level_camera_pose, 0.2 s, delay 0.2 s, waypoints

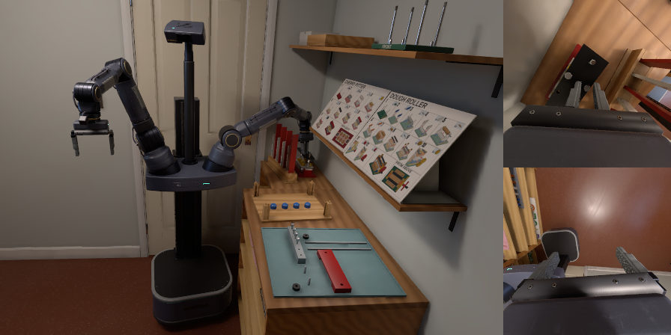R -570 422 1125, 0 100 0, -96 0 -29, 110. L 380 622 1886, 10 99 -14, -80 -1 -60, 23. Base. Camera 772, 2 37 93, 100 -7 0
R357606531500600500404500471110 L595655721510599486420499440023 B500500500

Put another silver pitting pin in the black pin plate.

L595654722511598486420500440021
